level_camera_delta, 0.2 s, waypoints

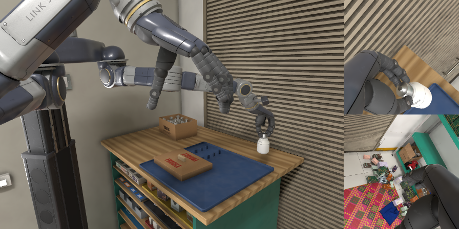R 21 75 360, 0 100 0, 98 0 -21, 96, tips 15 -12 123, 21 106 124, 4 106 125, -13 107 122, -28 104 102. L 377 338 915, 1 100 0, -93 0 -37, 19, tips 15 -30 124, 24 -64 125, 6 -65 124, -10 -40 58, -21 -39 53. Base. Camera 510, -1 25 97, 100 4 0

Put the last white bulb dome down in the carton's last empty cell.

R500501500500500500500 L481461522500494501485t501491498i499505499m500504498r500499499l500500499 B500500500
